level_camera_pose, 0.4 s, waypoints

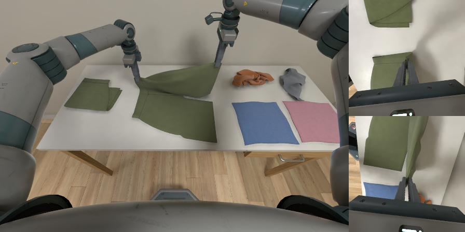R 215 414 609, 0 100 0, 3 0 100, 9. L -213 531 633, 0 100 0, 6 0 100, 9. Base. Head 0 55. Camera 1486, 0 82 57, 100 0 0
R554603402500600500503500600009 L447633408500600500506500600009 B500500500 E500500

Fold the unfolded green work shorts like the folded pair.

R554605400500600500503500600006 L447633407500600500506500600006
